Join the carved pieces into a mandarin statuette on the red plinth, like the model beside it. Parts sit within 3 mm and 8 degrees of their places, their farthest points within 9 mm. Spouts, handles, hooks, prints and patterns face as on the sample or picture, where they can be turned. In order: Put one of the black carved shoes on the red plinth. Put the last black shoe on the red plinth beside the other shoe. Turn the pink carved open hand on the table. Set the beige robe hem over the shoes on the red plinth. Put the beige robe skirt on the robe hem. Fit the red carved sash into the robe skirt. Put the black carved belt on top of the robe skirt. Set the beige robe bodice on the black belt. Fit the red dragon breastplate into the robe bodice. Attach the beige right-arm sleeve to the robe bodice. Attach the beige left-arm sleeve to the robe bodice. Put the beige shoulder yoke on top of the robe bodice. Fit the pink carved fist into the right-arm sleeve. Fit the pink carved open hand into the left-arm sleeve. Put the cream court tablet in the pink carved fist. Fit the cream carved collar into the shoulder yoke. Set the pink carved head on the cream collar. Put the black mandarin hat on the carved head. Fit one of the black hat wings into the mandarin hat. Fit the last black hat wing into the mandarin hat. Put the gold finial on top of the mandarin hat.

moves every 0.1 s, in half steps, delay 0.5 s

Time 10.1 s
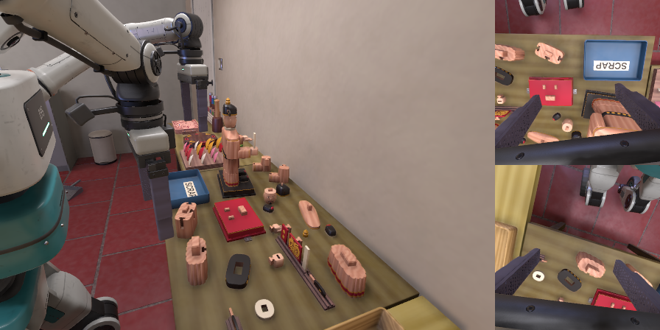C524 R463570351500600500451500587128e456476281 L466551443500600500450500587128e396494469

hold
L497504498500494500500
L493508496500484500500
L483514493500468500500
L474524490500450500500
L467530486500438500500
L466530483500434500500e475490511
L466532483500432500500e475486507
L465532485500432500500
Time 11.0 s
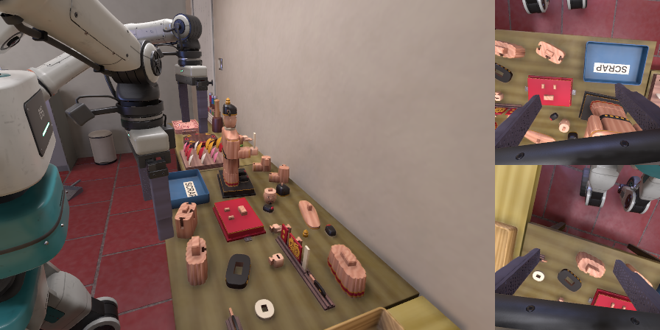C524 R463570351500600500451500587128e456476281 L465552442500600500443500582128e395494469

L465532485500432500500
L465532485497432501500
L466532483497432501500e482488503
L466532483500432500500e482484499
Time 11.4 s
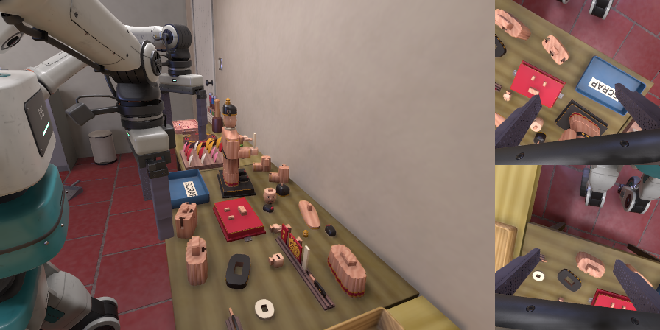C524 R463569351500600500451500587128e456476281 L457558439501600500412500548128e391493472

L464530482500432500500e483484497
L465532485500432500500e485486498
L465532485500432500500e489486496
L465532485499432502500e490486494
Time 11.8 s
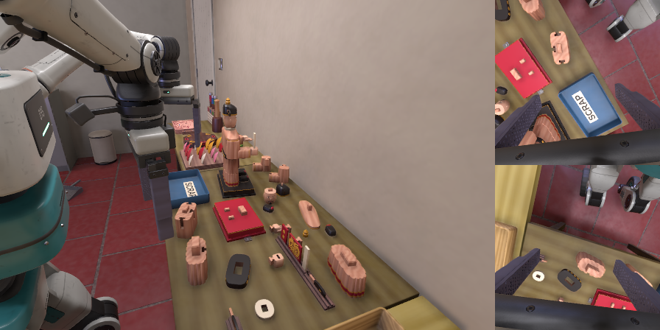C524 R463569351500600500451500587128e456476281 L450566435500600500400500498128e386491474

L466530483499432502500e491484492
L466532483500432500500e492484491
L466532483500432500500e493482489
L465532485500432500500e495480485
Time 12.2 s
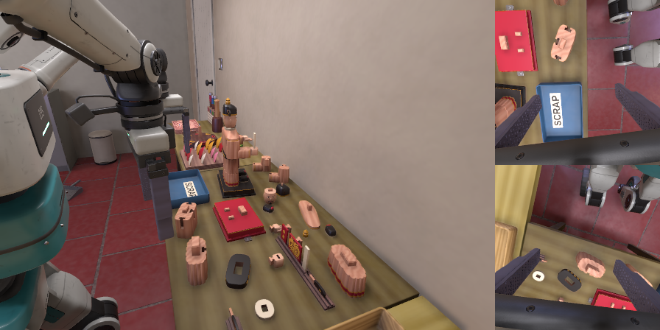C524 R463569351500600500451500587128e456476281 L442573432501600501414501449128e382487473

L465530485500434500500e497480485
L468530484500436500500e501494494
L473526487500448500500e502504504
L482518492498464499500
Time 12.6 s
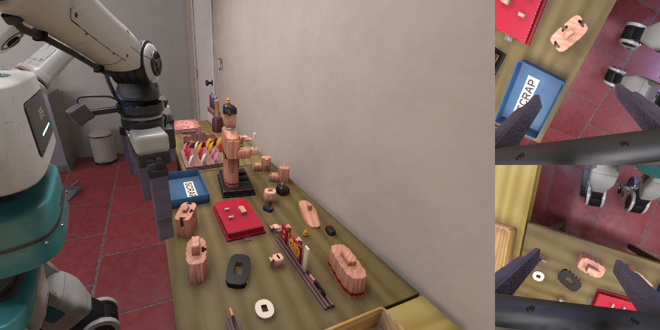C524 R463570351500600500451500587128e456476281 L434580428500600500451500413128e380484471

L491508495500480500500
L497502498500492500500
hold
hold
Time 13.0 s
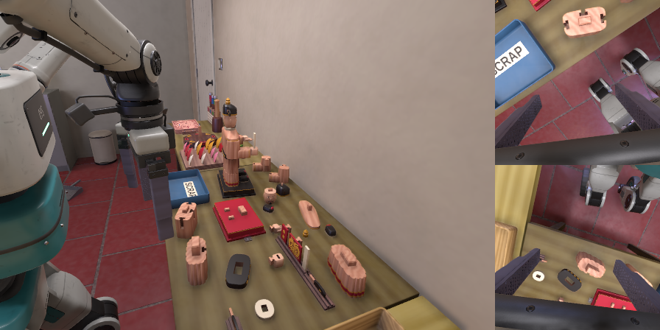C524 R463570351500600500451500587128e456476281 L427587425500600500497500400128e380480468

hold
hold
R504498498500504500500
R507496495501510498500
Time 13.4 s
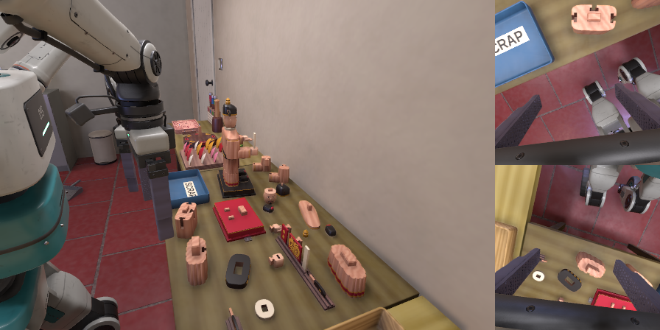C524 R463570351500600500451500587128e456476281 L425588424500600500510500401128e380480468

R512494491504518498500
R517492487504524498500
R522488482505530499500
R525486480505536499500
R527486476507542499500
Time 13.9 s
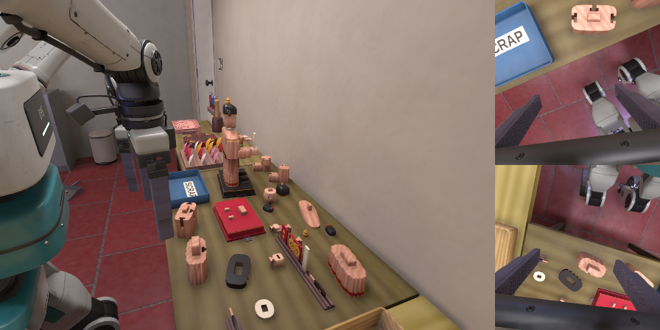C524 R464569351500600500453500588128e456476280 L425588424500600500510500401128e380480469

R527486472508546498500
R528486470510552499500
R527486469512556502500
R525488468513560505500
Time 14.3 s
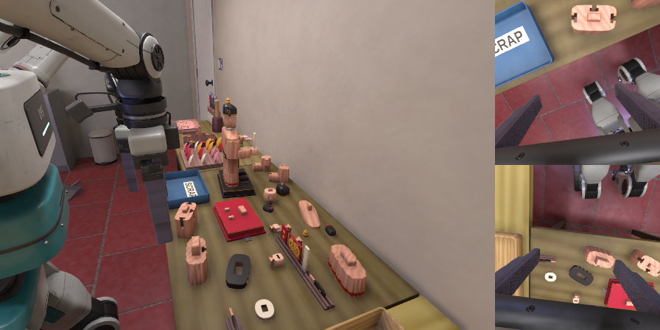C524 R468567347502600504471497596128e454477275 L425588424500600500510500401128e380480469

R523492467514562508500e478540450
R521494471517564510500e480550450
R517498475518566513500e484554452
R512504479518566517500e487556458
